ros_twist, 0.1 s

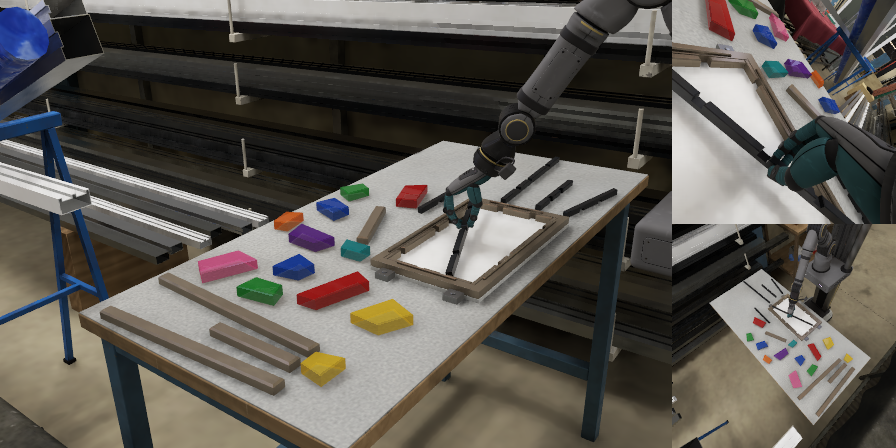R 502 133 45, -9 -4 -99, 94 33 -10, 8, tips 13 30 104, 17 50 105, 3 51 104. Base. Camera -114 1218 575, 61 -69 -39, -76 -64 -4

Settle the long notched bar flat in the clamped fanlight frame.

twist: {linear: {x: -0.001, y: -0.001, z: 0.013}, angular: {x: 0.00, y: 0.00, z: 0.00}}
gripper: {position: 0.000}
thumb: {thumb_x: 0.000, thumb_y: 0.000, thumb_z: 0.000}
index: {index_x: 0.000, index_y: 0.000, index_z: 0.000}
middle: {middle_x: 0.000, middle_y: 0.000, middle_z: 0.000}
cmd_vel: {linear: {x: 0.000, y: 0.000}, angular: {z: 0.00}}
